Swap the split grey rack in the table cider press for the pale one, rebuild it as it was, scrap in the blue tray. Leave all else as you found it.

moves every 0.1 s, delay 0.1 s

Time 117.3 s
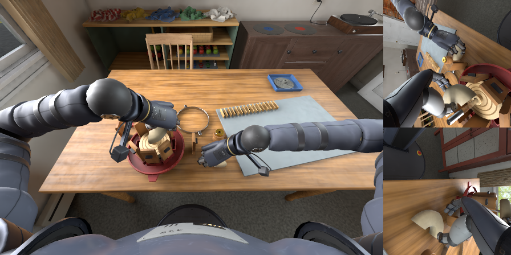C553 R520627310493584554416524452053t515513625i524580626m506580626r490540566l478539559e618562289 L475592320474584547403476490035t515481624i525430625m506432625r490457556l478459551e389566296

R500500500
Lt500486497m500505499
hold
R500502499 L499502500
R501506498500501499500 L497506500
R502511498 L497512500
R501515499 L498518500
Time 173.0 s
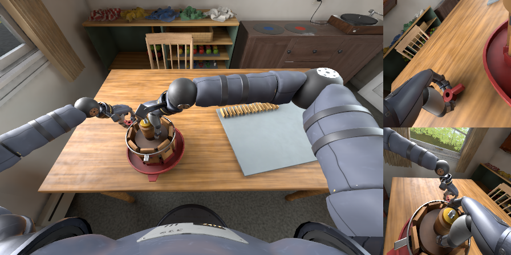C553 R463598322478596482427496568068t515505624i523589626m506588625r490540566l478539559e573551316 L422636359500600500457500410025t515477624i523437625m506438625r490460563l479461557e372575269

R500481500 L500496500t501485497i499508498m500507498l501499498
R500469500 L500489500r500500497l501499498
R505462501e505476498 L503478498501498500500t501484496i499508497m500508497l500500498e497489499
R513461505e512477496 L508466493500496500500t501482496i499510497m499509496r500499497l500500498
R525468511e523485493 L514458487500492500500t501484497i499508498m499508497l500500498
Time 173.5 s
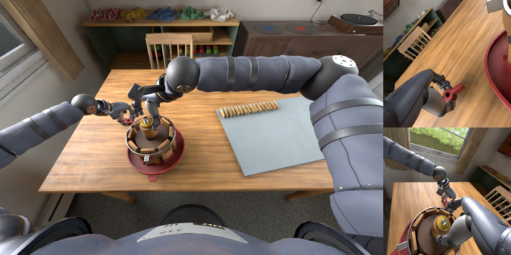C553 R464584322478596482427495568068t515505624i523589626m506588625r490540566l478539559e574545316 L423630358500600500459500409024t515477624i524438625m506438625r490460560l479460554e372573269

R537481517e534496490 L521457481500487500500t501482495i498509497m499509496r500499498l500499498
R544490520e539501487 L526458478500485500500t501480495i498510497r500499498
R546493522e539504485 L526458477500484500500t501479494i498511496m500510496
R546493522e535504484 L526458476499484500500r499499499
R545493521e533504483 L526458476499484500500r499499499
